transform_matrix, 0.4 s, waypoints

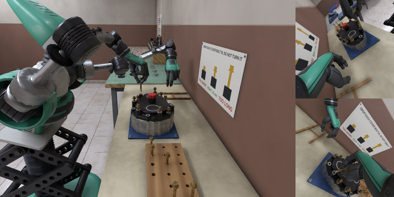R 481 70 182, 8 -11 -99, 100 0 8, 2, tips 15 39 124, 24 56 125, 6 56 125, -10 41 64, -21 39 58. L 647 226 119, -1 2 -100, 0 100 2, 30, tips 15 -24 124, 24 -69 125, 6 -69 125, -10 -40 66, -21 -39 60. Base. Camera 485 -762 429, 4 92 -38, 100 -4 1
right matrix: 0.004 0.997 0.078 0.481 0.994 0.005 -0.109 0.070 -0.109 0.078 -0.991 0.182; gripper: 0.002; thumb: 0.015 0.039 0.124; index: 0.024 0.056 0.125; middle: 0.006 0.056 0.125; ring: -0.010 0.041 0.064; little: -0.021 0.039 0.058
left matrix: -1.000 0.003 -0.008 0.647 0.003 1.000 0.018 0.226 0.008 0.017 -1.000 0.119; gripper: 0.030; thumb: 0.015 -0.024 0.124; index: 0.024 -0.069 0.125; middle: 0.006 -0.069 0.125; ring: -0.010 -0.040 0.066; little: -0.021 -0.039 0.060
base: 0.000 0.000 0.000

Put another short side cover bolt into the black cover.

right matrix: 0.004 0.997 0.077 0.481 0.994 0.005 -0.109 0.069 -0.109 0.077 -0.991 0.179; gripper: 0.001; thumb: 0.014 0.040 0.124; ring: -0.010 0.041 0.063; little: -0.021 0.039 0.057
left thumb: 0.015 -0.025 0.124; ring: -0.010 -0.041 0.066; little: -0.021 -0.039 0.059
